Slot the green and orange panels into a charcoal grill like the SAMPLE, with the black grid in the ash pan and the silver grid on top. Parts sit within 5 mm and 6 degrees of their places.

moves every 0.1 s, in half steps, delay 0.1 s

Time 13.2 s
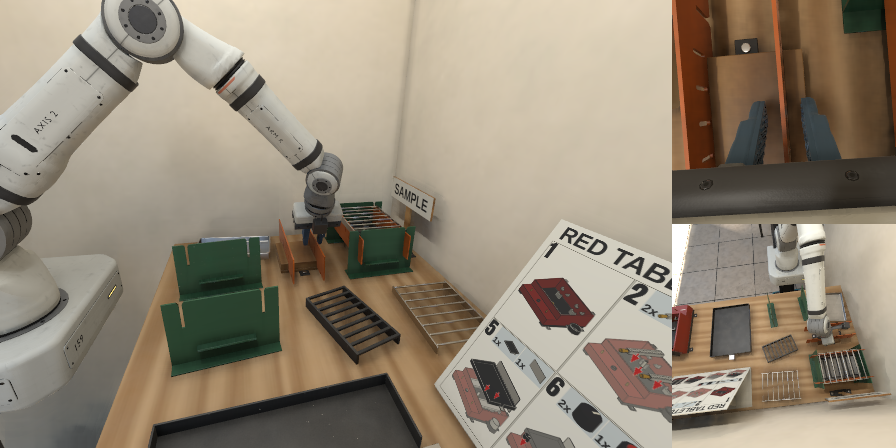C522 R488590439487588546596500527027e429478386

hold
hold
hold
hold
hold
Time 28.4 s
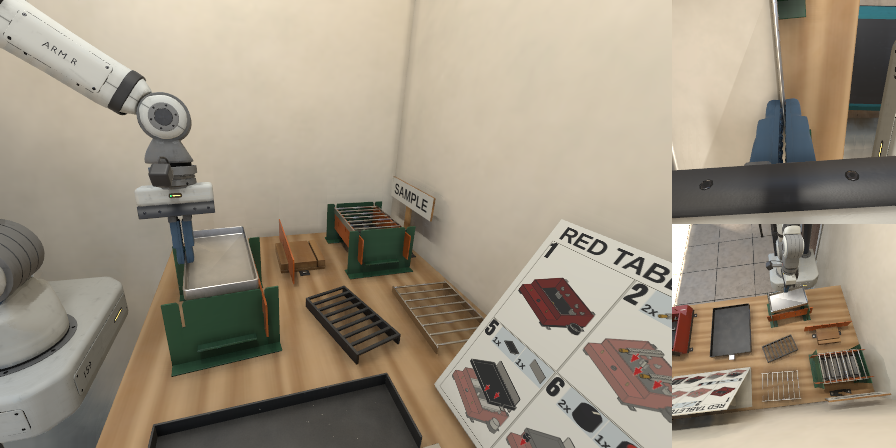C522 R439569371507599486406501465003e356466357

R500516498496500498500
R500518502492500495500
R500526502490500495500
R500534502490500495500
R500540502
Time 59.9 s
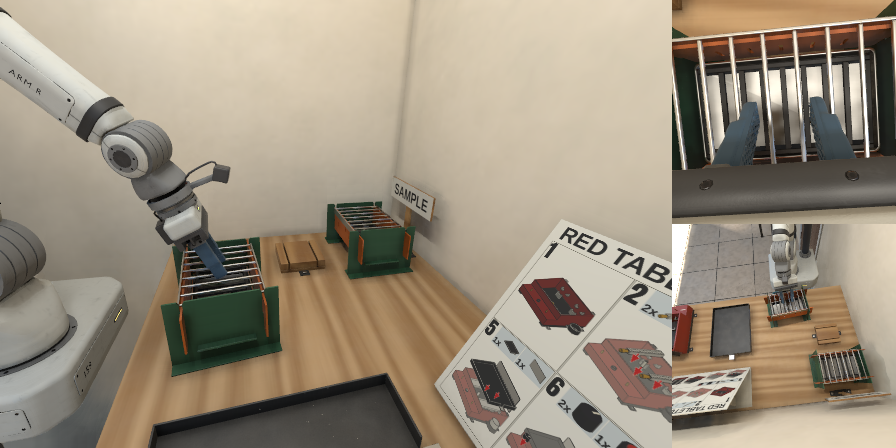C522 R451573375538591515534501406041e354466358

R472448494
R484476499
hold
hold
hold
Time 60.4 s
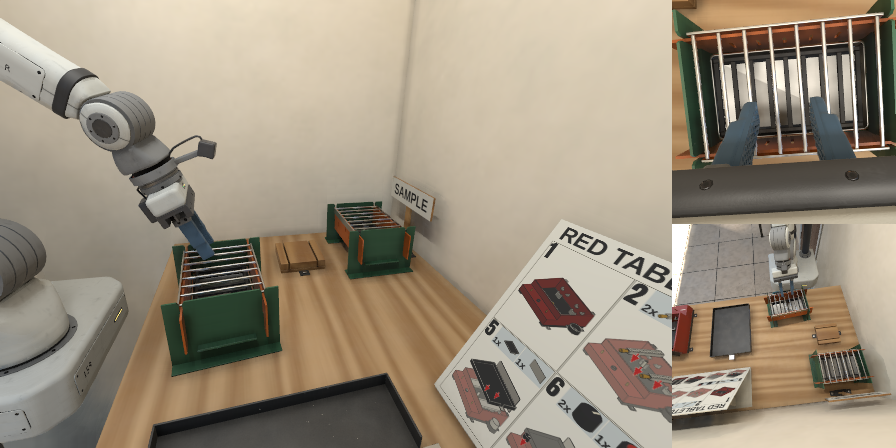C522 R447564375538591515534501406041e342468357

R503478488500500500540
R508458475500500500540
R509440465500500500540
R511432461500500500540
R512428459500500500537
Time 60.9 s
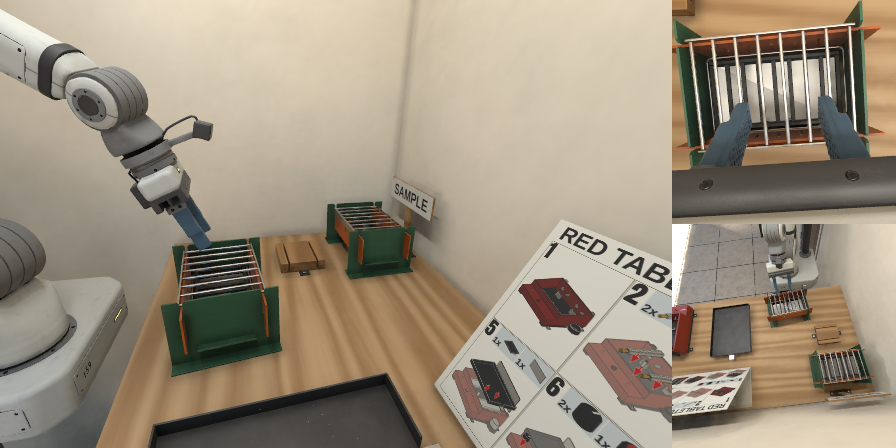C522 R449555369538591515535502406058e339468359

R512430459
R511440465
R508454473
R503474484
hold
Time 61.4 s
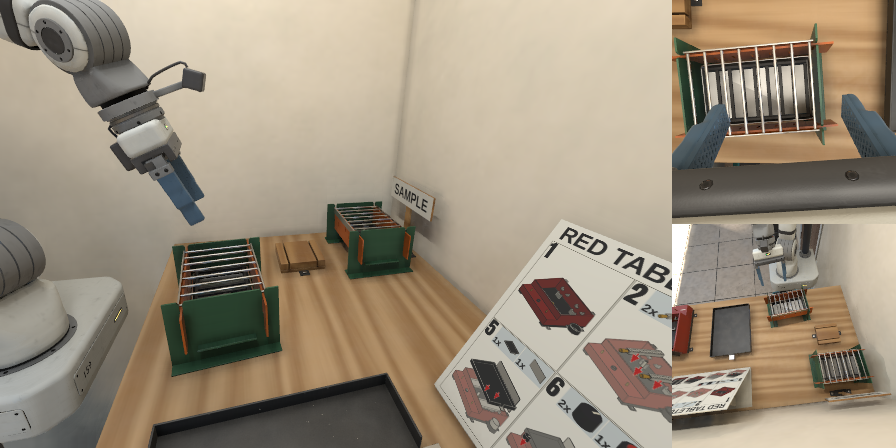C522 R451540360538591516535502406091e338469363

hold
hold
hold
hold
hold
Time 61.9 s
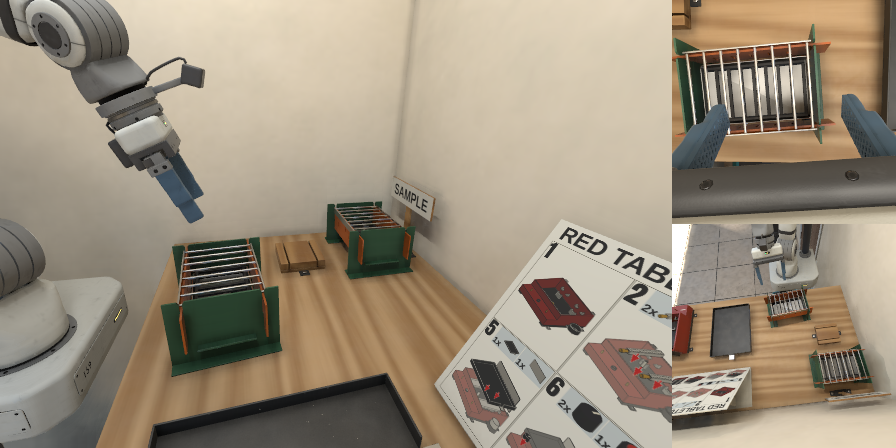C522 R451539360538591515535501406091e338469363

hold
hold
hold
hold
hold
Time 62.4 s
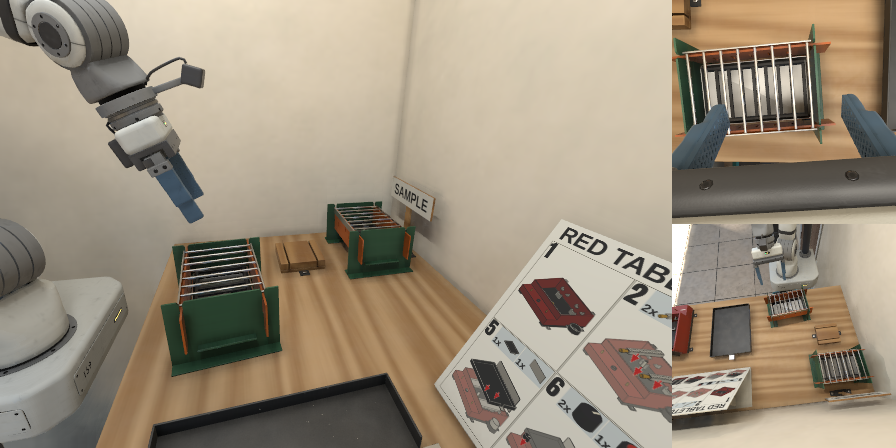C522 R451539360538591515535501406091e338469363

done
